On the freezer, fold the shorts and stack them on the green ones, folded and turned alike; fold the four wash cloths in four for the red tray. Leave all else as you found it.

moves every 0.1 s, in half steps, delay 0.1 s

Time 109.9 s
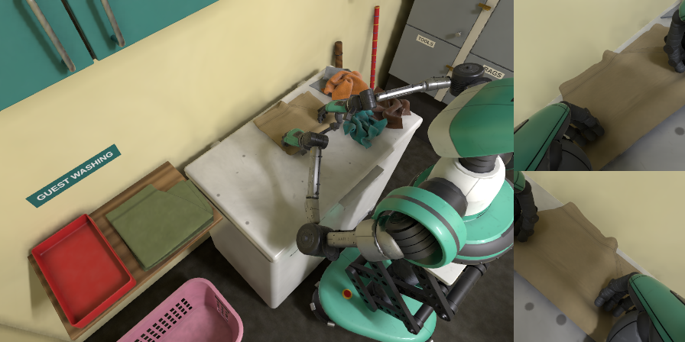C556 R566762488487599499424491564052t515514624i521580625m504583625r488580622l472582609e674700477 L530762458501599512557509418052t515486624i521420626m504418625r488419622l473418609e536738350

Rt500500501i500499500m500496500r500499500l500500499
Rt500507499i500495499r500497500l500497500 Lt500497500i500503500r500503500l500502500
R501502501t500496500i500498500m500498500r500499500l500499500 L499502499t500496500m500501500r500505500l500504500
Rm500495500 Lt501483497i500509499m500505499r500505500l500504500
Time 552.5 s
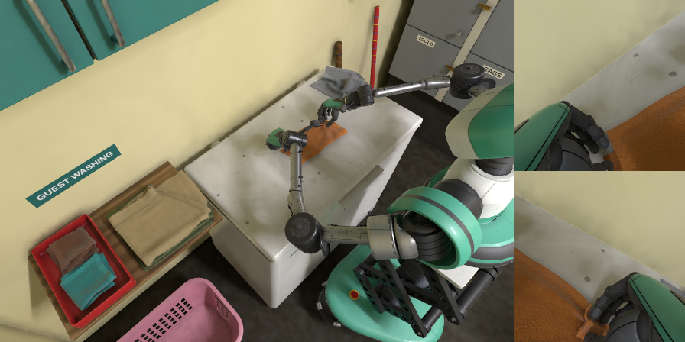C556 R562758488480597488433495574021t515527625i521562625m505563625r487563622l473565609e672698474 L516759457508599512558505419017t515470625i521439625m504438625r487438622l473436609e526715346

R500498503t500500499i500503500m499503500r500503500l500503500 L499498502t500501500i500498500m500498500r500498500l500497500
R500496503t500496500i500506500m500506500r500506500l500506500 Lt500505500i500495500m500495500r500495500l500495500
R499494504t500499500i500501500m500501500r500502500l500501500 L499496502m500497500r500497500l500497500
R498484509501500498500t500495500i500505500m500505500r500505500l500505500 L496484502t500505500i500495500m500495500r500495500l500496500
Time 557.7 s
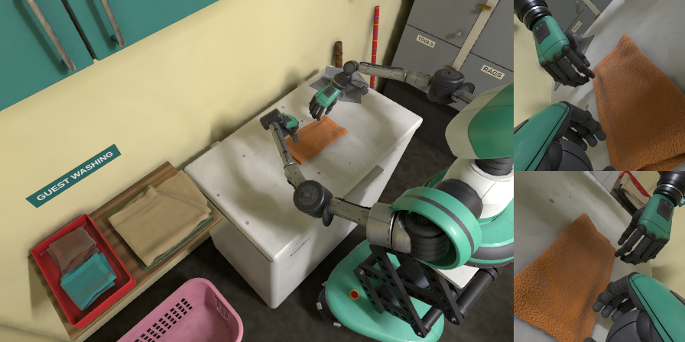C556 R561758497493599509418499443035t515522624i521572626m504572626r487573622l472575610e654701470 L521757468489599511430500428035t515478624i521428625m504428625r487427622l472425609e534710369

R498520499 L502520501
R498520499 L500520500
R498518499 L500518500
R500512500 L500512500
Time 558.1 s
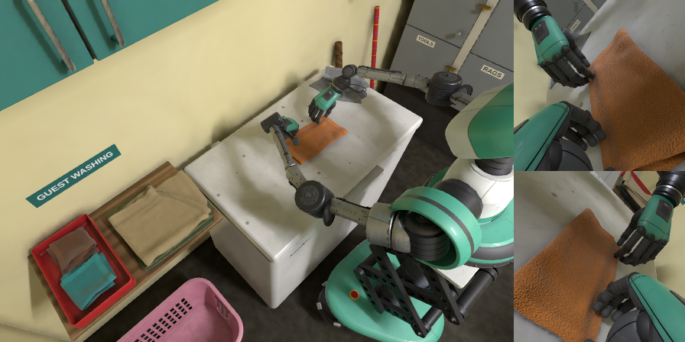C556 R560762497493599509418499443036t515521624i521572626m504572626r487573622l472575610e653703469 L521762468489599511430500428035t515478624i521428625m504428625r487427622l472425609e535711370

hold
hold
R498506499t501502500i500499500m500498500r500498500l500498500 L502504501t500499500i500501500m500502500r500502500l500502500
R497506497t501510498i500495499m500497499r500493500l500493500 L503504503t501489498i500504499m500503499r500506500l500506500
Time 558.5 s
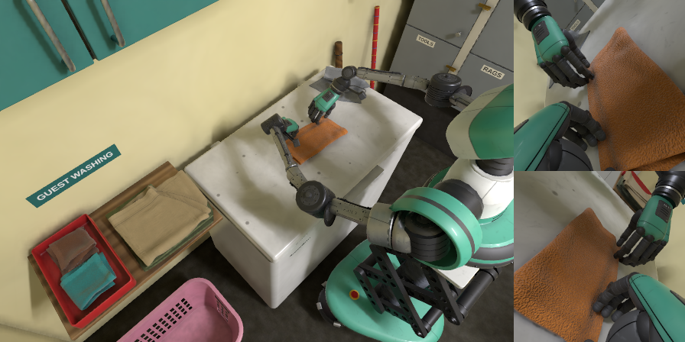C556 R560762497492599509418499443035t514521624i521571625m504572626r487573622l472574610e653703469 L521762468489599512430501428035t515478624i521429625m504428625r487427622l472425609e535711370

R495506496t503525494i500487497m500493498 L503504505t502474493i500512498m500507498
R495506496t504537485i500480494m500490496r500495500 L503504505t504461484i500519495m501511497r500504500l500504500
R497504497t505535483i499480493m500489496r500496500l500497500 L505504504t504466484i499520494m501511497r500503500l500503500
R497502497t503523488i499483494m500490497r500495500l500496500 L503502503t503479489i499516494m500510497r500505500l500505500
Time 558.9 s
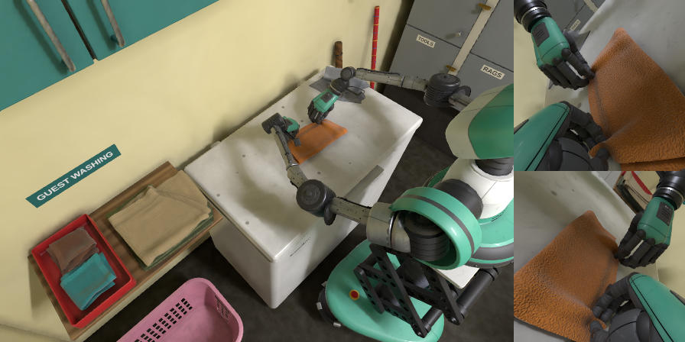C556 R559763496493599509418499443000t517547617i521561623m504561622r487566622l472567610e652703469 L522762469489599511431501428000t517453618i521438623m505438623r487433622l472431609e536711371

R497500497t502516493i499485495m500495500l500495500 L503502503t502484492i499516495m500506498r500506500l500506500
R496500499t502514494m500496500r500496500l500496500 L505502504t502487494i500515496m500506499r500505500l500505500
R496502499t502512495i500485496m501495500r500496500l500496500 Lt502489495i500514496r500504500l500504500e497494503
R497502497t502510496i500486496r500496500l500496500 L503504503t502488495i500514496r500503500l500503500
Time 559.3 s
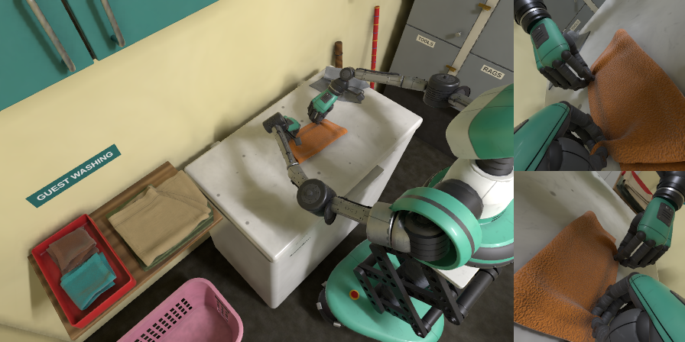C556 R558763496493599509418499443000t516547618i520561624m504559623r487560622l472562610e651703468 L523762470489599512430501428000t516453619i520438624m504440623r487440622l472438609e536711371

R497502497t501508497i500487496r500496500l500496500 L502504504t501488496m500505499r500503500l501503500
R497504497t501510497i500487496m500495499r500497500l500497500 Lt502485493i500515495m500506498
R497504497 L503504503t503481490i500518493m500508497r500502500l500502500
R497504497t501509496r500498500l500499500 Lt502483491
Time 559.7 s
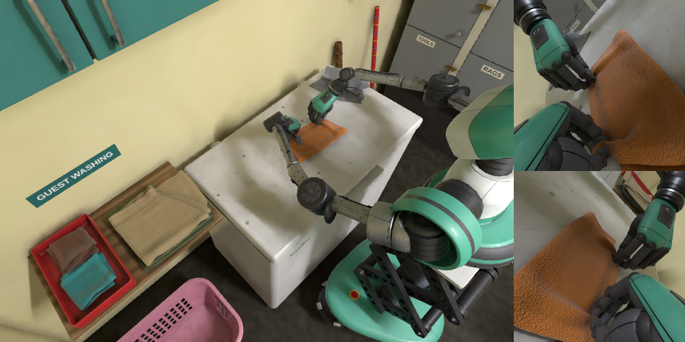C556 R558762495493599509418499443000t517546620i521560625m504558624r487556622l472558610e651703468 L523762471489599512430501428000t517453619i521438625m504441624r487443622l473441609e536710372

Rt500507497i499488496r500498500l500498500 Lt502485493i499517494m501507498
Rt500508497i499487496 Lt502481490i499519493m501507497r500501500l500501500
Rt501515493i499484494m500494497 Lt503476486i499522491m501509496
R497504500t502520490i499481493m500493497 L499506502t503474485i499523491m500510496r500502500l500501500
Rt503527484i498477490m501491496r500499500l500499500 Lt504473484i499524490
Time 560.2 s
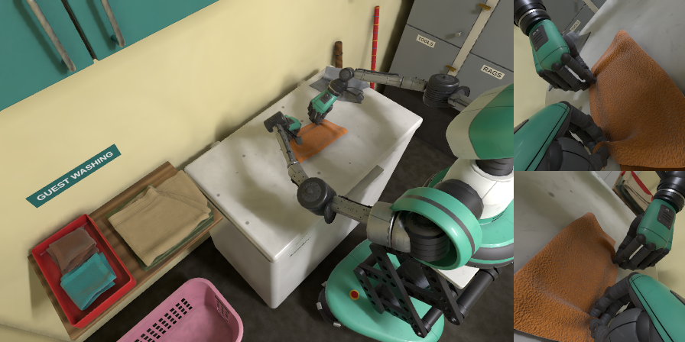C556 R557762495492599509418499443000t517546620i522560625m504556624r487554622l472556610e651703468 L524762471489599512430501428000t517453619i520438625m504442624r487444622l472442609e536711372

Rt503528483i497476489m501491496 L499504502l500501500
Rr500498500l500498500 Lt505472483i502525489m501511495r500501500l500502500
Rt502526485i497476490m500493497 Li498526489r500501500
Rt502528484m500493497 Lt502472483r500502500
